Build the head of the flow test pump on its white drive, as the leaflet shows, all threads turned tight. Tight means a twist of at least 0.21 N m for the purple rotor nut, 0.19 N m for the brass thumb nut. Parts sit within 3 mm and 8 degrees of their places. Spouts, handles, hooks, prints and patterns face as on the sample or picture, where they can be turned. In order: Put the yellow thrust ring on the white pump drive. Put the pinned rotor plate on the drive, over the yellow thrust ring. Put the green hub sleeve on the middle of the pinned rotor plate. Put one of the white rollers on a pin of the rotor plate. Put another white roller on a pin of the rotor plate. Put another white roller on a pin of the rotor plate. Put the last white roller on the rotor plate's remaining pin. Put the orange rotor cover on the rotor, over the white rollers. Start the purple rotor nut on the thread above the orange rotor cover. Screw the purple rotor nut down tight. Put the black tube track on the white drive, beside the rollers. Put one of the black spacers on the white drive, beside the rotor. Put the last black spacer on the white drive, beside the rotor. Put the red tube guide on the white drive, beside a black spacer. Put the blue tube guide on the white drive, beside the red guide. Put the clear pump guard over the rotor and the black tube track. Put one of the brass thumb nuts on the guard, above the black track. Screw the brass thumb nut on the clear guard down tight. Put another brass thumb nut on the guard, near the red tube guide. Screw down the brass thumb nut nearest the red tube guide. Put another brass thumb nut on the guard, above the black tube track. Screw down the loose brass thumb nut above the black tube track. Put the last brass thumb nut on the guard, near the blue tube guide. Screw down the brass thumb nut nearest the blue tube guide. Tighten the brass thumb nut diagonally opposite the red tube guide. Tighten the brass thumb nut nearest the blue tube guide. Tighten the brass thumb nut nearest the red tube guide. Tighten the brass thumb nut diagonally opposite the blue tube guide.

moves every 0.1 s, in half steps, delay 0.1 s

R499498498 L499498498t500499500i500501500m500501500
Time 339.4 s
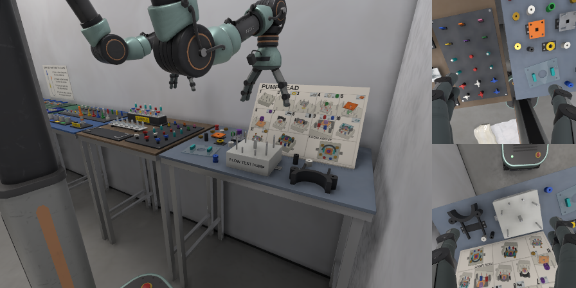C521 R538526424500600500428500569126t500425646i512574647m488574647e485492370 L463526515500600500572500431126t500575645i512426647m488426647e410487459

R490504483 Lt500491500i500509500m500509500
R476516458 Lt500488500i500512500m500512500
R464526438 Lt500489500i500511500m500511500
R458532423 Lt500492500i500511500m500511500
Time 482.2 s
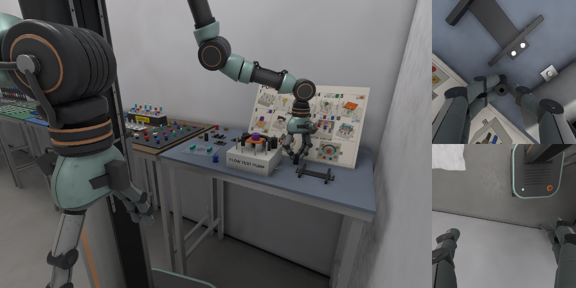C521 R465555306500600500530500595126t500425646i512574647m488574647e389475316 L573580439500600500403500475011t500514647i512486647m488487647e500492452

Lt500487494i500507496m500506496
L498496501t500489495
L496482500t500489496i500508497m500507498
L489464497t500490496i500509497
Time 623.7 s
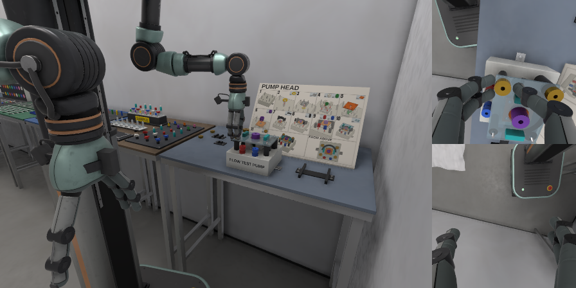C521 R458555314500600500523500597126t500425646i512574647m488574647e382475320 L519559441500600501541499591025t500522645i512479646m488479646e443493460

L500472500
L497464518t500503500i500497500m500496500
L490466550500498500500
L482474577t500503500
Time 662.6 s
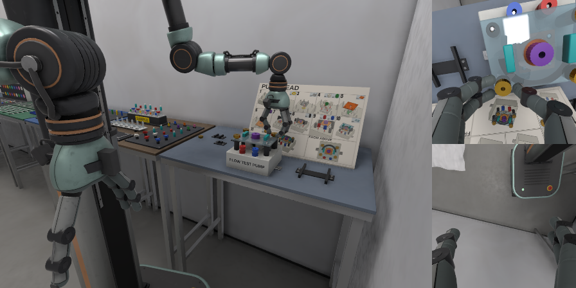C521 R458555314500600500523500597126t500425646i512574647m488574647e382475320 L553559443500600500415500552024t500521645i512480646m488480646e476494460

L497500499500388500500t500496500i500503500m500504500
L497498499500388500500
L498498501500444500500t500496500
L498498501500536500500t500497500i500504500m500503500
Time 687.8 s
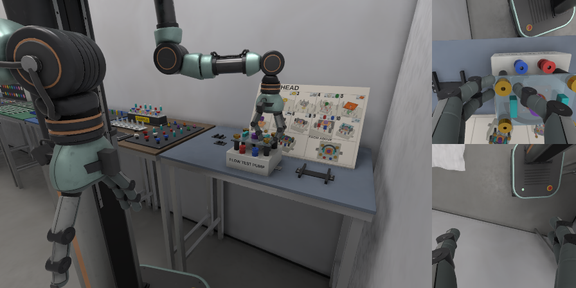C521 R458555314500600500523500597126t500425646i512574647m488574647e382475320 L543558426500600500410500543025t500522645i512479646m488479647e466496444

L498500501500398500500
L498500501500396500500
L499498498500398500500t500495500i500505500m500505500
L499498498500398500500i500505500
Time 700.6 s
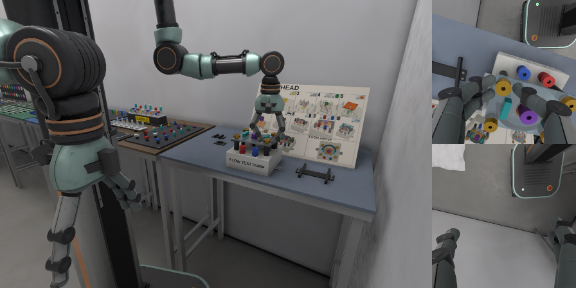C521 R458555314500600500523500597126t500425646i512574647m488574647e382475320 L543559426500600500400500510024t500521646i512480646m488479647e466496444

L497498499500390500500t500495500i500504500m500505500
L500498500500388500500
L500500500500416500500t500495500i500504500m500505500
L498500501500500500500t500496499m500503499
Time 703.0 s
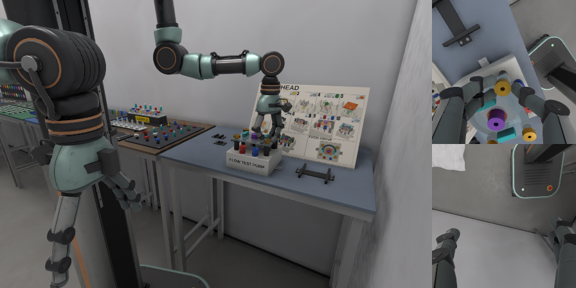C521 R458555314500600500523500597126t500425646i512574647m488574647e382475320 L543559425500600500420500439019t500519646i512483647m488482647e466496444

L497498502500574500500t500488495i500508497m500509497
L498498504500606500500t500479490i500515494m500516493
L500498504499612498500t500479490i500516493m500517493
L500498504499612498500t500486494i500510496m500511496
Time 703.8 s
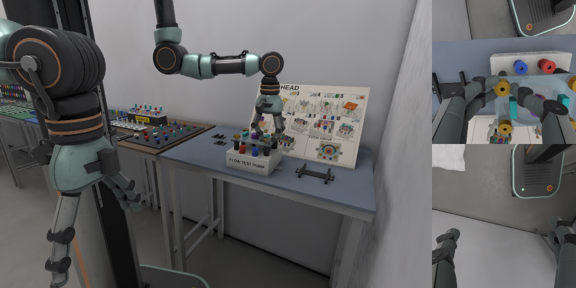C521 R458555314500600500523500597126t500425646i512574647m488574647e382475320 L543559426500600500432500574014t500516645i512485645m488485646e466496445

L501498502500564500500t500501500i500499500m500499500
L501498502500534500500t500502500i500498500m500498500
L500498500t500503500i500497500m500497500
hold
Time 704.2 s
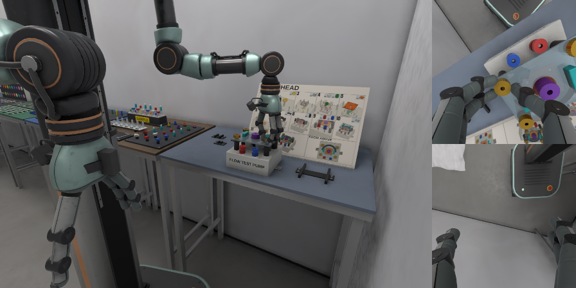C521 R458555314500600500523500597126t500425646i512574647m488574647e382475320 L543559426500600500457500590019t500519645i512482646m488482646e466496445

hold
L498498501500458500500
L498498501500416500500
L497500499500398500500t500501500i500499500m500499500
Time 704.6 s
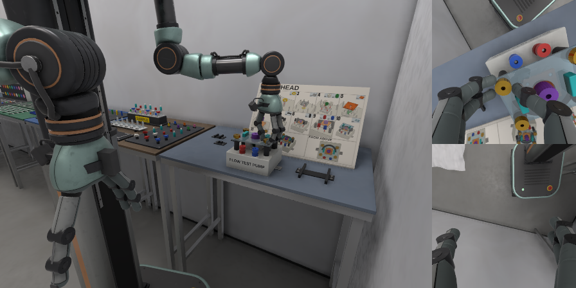C521 R458555314500600500523500597126t500425646i512574647m488574647e382475320 L543559426500600500432500573022t500520645i512481646m488481646e466496445

L497500499500400500500t500502500
L497498499500396500500m500499500
L497498499500400500500i500499500m500499500
L497500499500400500500i500499501
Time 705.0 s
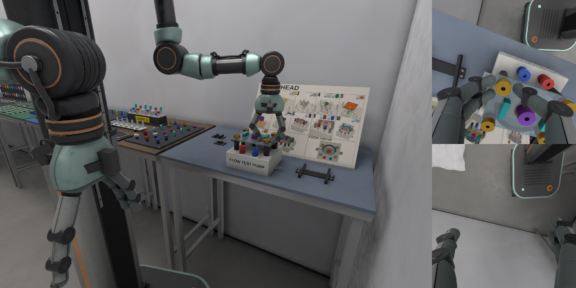C521 R458555314500600500523500597126t500425646i512574647m488574647e382475320 L543559426500600500400500506025t500522645i512480646m488480646e466496444

L498500501500400500500t500497501i500502501m500503501
L500498500500398500500i500503501
L500498500500412500500t500496500i500505500m500504500
L498498501500486500500i500502499
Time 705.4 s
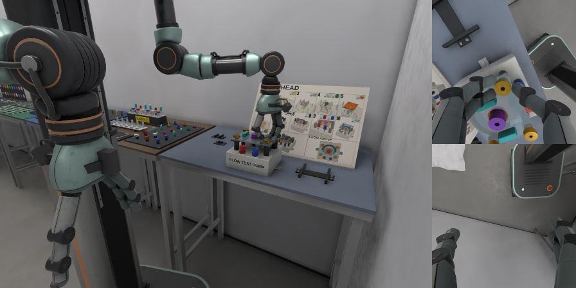C521 R458555314500600500523500597126t500425646i512574647m488574647e382475320 L543559425500600500420500439020t500519646i512482647m488481647e466496444

L497500502500566500500t500489496i500508497m500510497
L498500504499602498500t500481492i500514495m500516494
L498498504499610498500t500479490i500516494m500517493
L499498503500610500500t500486494i500510497m500512496
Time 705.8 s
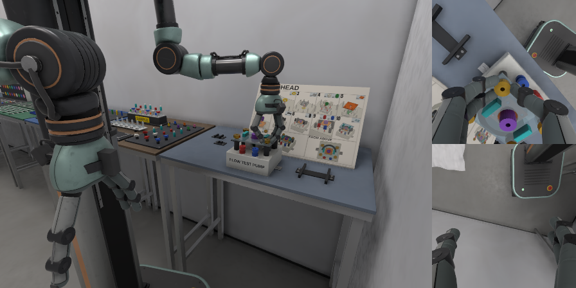C521 R458555314500600500523500597126t500425646i512574647m488574647e382475320 L543559426500600500400500498013t500515645i512486645m488485646e465496444

L500498504500612500500t500489495i500508497m500510496
L502498503500612500500t500490496m500509497
L501498502500610500500t500492497i500505498m500507498
L501498502500612500500t500497499i500502499m500502499
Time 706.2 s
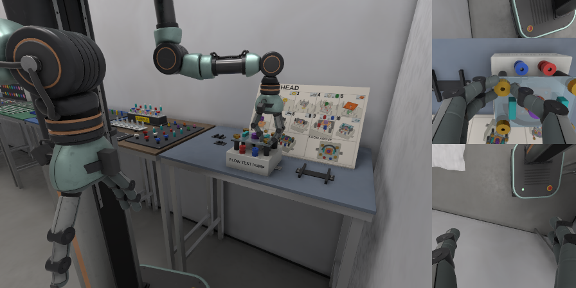C521 R458555314500600500523500597126t500425646i512574647m488574647e382475320 L543559426500600500431500572014t500516645i512486646m488484646e466496445

L501498502500598500500t500501500i500499500m500499500
L501498502500518500500t500502500i500498500m500498500
L500498500500436500500t500503500i500497500m500497500
L498498501500396500500i500497500m500497500
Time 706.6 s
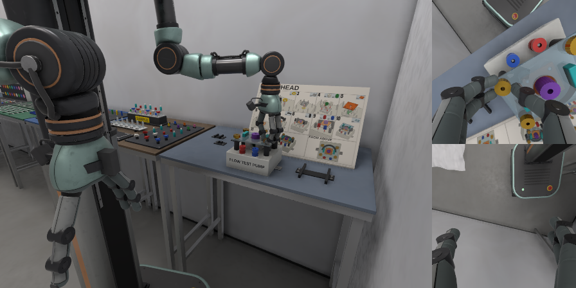C521 R458555314500600500523500597126t500425646i512574647m488574647e382475320 L543559426500600500444500583019t500519645i512483646m488482646e466496445

L497500499500390500500i500498500
L497500499500390500500
L497498499500388500500t500501500i500499500m500499500
L497498499500390500500i500498500m500499500
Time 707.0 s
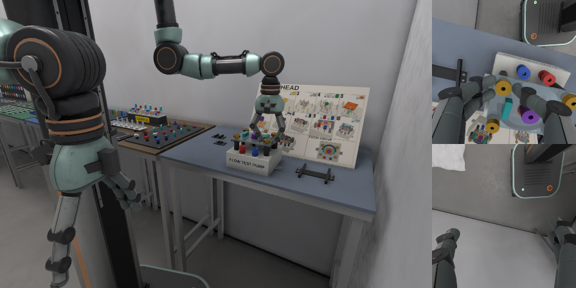C521 R458555314500600500523500597126t500425646i512574647m488574647e382475320 L543559426500600500401500514023t500520645i512481646m488480647e466496444

L497500499500390500500t500497501i500503501m500504500
L499500498500388500500m500505500
L500498500500404500500t500495500i500504500m500505500
L500498500500482500500t500497499m500502499
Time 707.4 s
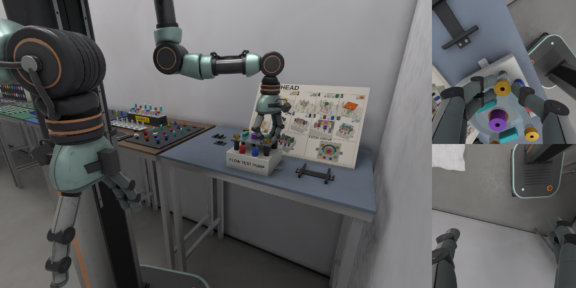C521 R458555314500600500523500597126t500425646i512574647m488574647e382475320 L543559425500600500420500440018t500518646i512483647m488482647e466496444

L498500504500564500500t500491496i500506498m500508497
L498498504500602500500t500485493i500510496m500512495
L499498503499610498500t500490496i500506497m500507497
L499498503499610498500t500490496i500507497m500508497
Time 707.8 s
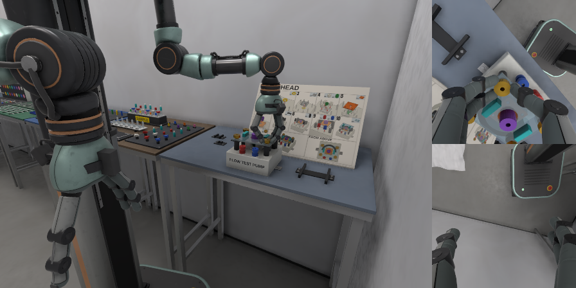C521 R458555314500600500523500597126t500425646i512574647m488574647e382475320 L543559426500600500400500497014t500516645i512485646m488484646e466496444

L499496503500612500500t500489496i500507498
L501496502500612500500t500488495i500509497m500510497
L501498502500610500500t500490496i500507497m500508497
L501498502500612500500t500496499i500502499m500503499
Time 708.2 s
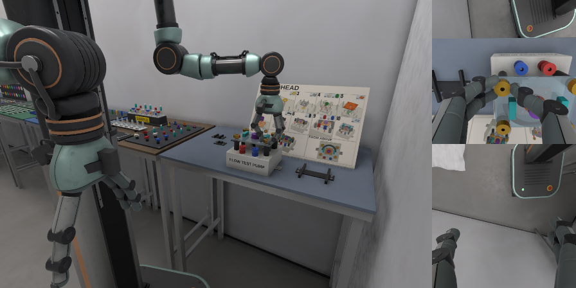C521 R458555314500600500523500597126t500425646i512574647m488574647e382475320 L543559426500600500431500573014t500516645i512485646m488485646e466496445

L501496502500596500500t500501500i500499500m500499500
L500498500500522500500t500502500i500498500m500497500
L500498500500436500500t500503500i500497500m500496500
L498498501500398500500i500497500
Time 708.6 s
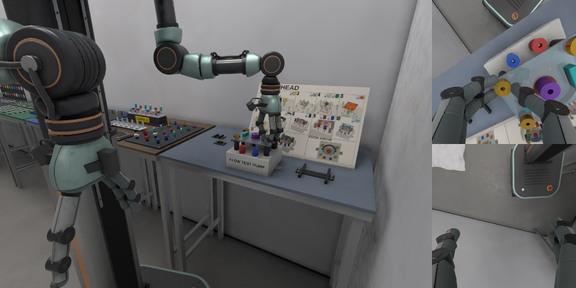C521 R458555314500600500523500597126t500425646i512574647m488574647e382475320 L543559426500600500444500583020t500519645i512483646m488482646e466496445

L497498499500388500500t500501499
L496500500500388500500
L497500499500388500500t500501500i500499500
L497500499500388500500t500502500i500499500m500499500
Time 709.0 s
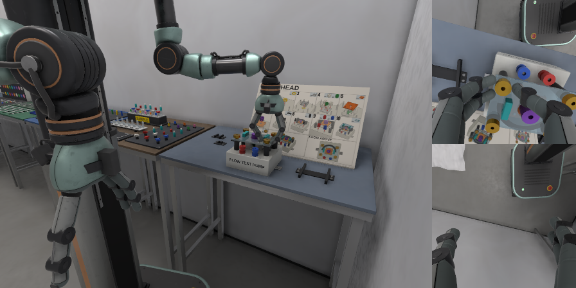C521 R458555314500600500523500597126t500425646i512574647m488574647e382475320 L543559426500600500401500514023t500520645i512481646m488480646e466496444

L499498498500390500500t500498501i500503501m500503501
L500498500500388500500t500497501
L500498500500402500500i500504500m500504500
L498500501500480500500t500498499
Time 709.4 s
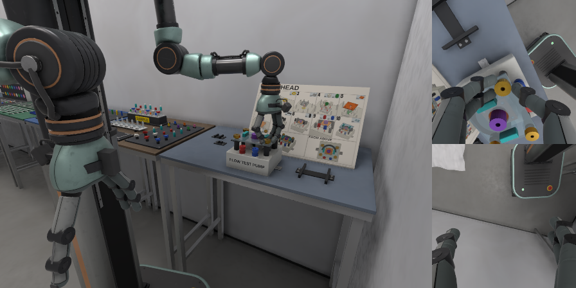C521 R458555314500600500523500597126t500425646i512574647m488574647e382475320 L543559425500600500420500440020t500519646i512483647m488482647e466496444

L497500502500564500500t500489496i500509497m500510497
L496498505500604500500t500480491i500515494m500516494
L498498504499610498500
L499498503499610498500t500489495i500509496m500509496
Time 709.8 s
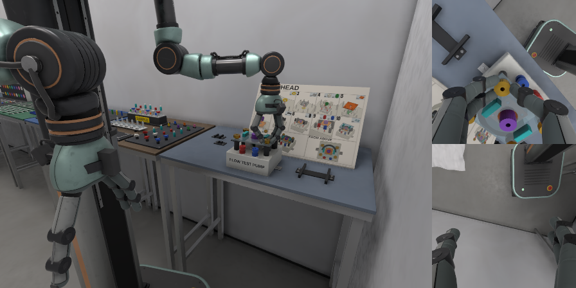C521 R458555314500600500523500597126t500425646i512574647m488574647e382475320 L543559426500600500400500498013t500516644i512486646m488485646e466496444

L500498504500612500500t500490496i500508497m500508497
L502498503500614500500t500491496
L501498502500612500500t500492497i500506498m500506498
L501498502500612500500t500497499i500502499m500502499
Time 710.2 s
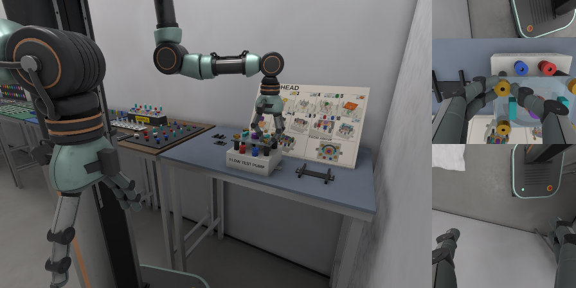C521 R458555314500600500523500597126t500425646i512574647m488574647e382475320 L543559426500600500431500572014t500516645i512486646m488485646e466496445

L501498502500596500500t500501500i500499500m500499500
L501498502500518500500t500502500i500498500m500498500
L498498501500436500500t500503500i500497500m500497500
L498498501500398500500i500497500m500497500
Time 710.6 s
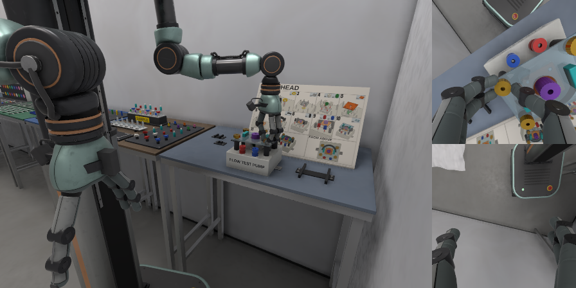C521 R458555314500600500523500597126t500425646i512574647m488574647e382475320 L543559426500600500444500583019t500519645i512483646m488482646e466496445

L497498499500390500500t500502500
L497500499500390500500t500501500i500498500m500498500
L497500499500388500500t500501500i500498500
L497498499500388500500t500501500i500498500m500499500
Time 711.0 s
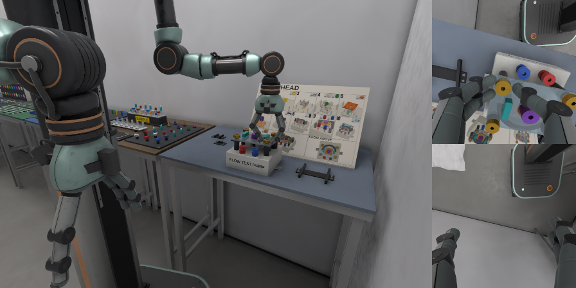C521 R458555314500600500523500597126t500425646i512574647m488574647e382475320 L543559426500600500401500515024t500521645i512480646m488480646e466496444

L499498498500388500500t500497500i500503500m500504500
L499500498500388500500
L500498500500404500500t500496500i500504500m500504500
L498498501500480500500t500500501i500499500m500501500
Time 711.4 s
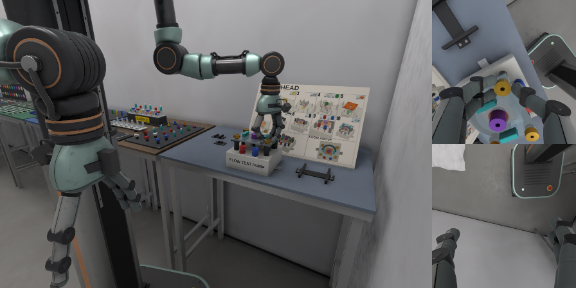C521 R458555314500600500523500597126t500425646i512574647m488574647e382475320 L543559425500600500420500439019t500519645i512483646m488482647e466496444

L498500504500564500500t500490497i500507498m500509497
L498500504500604500500t500479490i500515494m500517493
L498498504499612498500t500478488i500517493m500518492
L499498503499614498500t500483492i500513495m500514495
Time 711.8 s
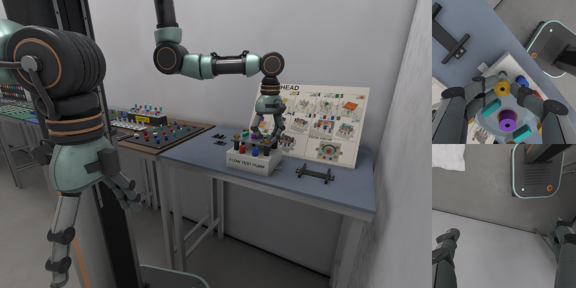C521 R458555314500600500523500597126t500425646i512574647m488574647e382475320 L542559426500600500400500498013t500515644i512485645m488485646e466496444

L501496502500610500500t500486494i500511496m500512496
L501496502500610500500
L501498502500608500500t500490496i500508497m500509497
L501498502500592500500t500496498i500503499m500503499
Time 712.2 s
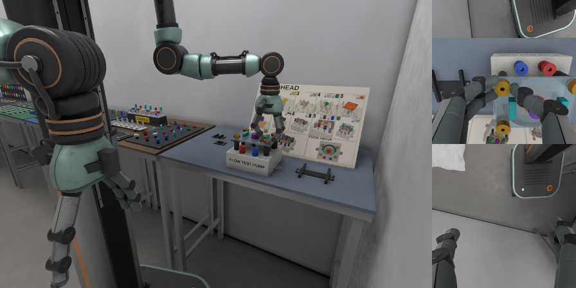C521 R458555314500600500523500597126t500425646i512574647m488574647e382475320 L543559426500600500430500572013t500516644i512485645m488485646e466496445

L501498502500568500500t500500499i500499500m500499500
L501498502500538500500t500501500i500498500m500497500
L500498500500514500500t500502500i500497500m500496500
L498498501
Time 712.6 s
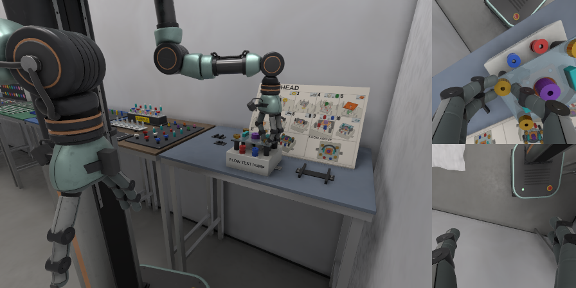C521 R458555314500600500523500597126t500425646i512574647m488574647e382475320 L543559426500600500457500590019t500518645i512483646m488482646e466496445

Li500498500
Li500499500
Lt500501499
L498500501500498500500
L498498501500470500500
L498498501500430500500
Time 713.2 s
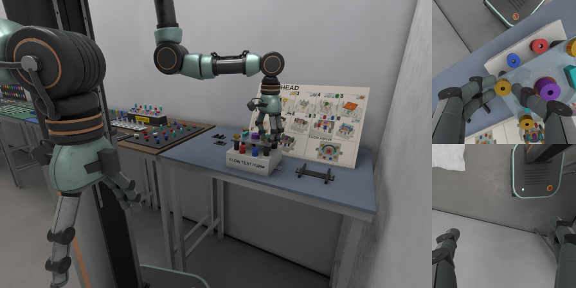C521 R458555314500600500523500597126t500425646i512574647m488574647e382475320 L543559426500600500455500589021t500519644i512481646m488481646e466496445

L497498499500406500500t500501501i500499500m500499500
L497500499500398500500t500502501i500498500
L497500499500398500500i500498501
L497498499500398500500t500502501m500499501
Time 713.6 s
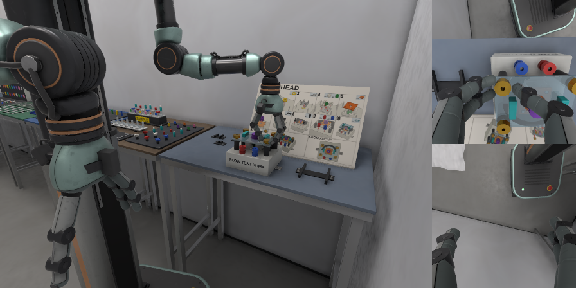C521 R458555314500600500523500597126t500425646i512574647m488574647e382475320 L543559426500600500408500539024t500521644i512480646m488480646e466496444

L499498498500402500500
L500498500500400500500t500500501i500501500m500501500
L500498500500400500500t500496500i500505500m500506500
L500498500502404499500t500495500
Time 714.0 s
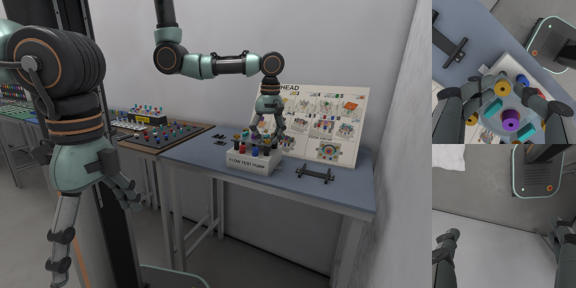C521 R458555314500600500523500597126t500425646i512574647m488574647e382475320 L543559426499600500406499466025t500522645i512480647m488480647e466496444

L500500500502456499500t500495500i500505500m500505500
L497500502500532500500t500496499i500503499m500504499
L495500503498578501500t500489495i500508497m500510496
L498498504500590500500t500484493i500511495m500513494
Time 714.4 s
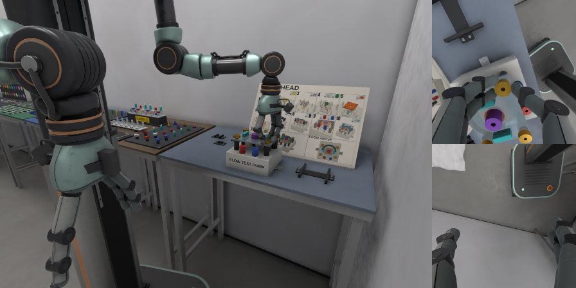C521 R458555314500600500523500597126t500425646i512574647m488574647e382475320 L543559425500600500410500456016t500517645i512484646m488484647e466496444

L499498503499592498500t500491496i500508497m500509497
L499498503499592498500t500490496i500508497m500509497
L499498503500592500500t500489496i500509497
L501498502500590500500t500490496i500508497
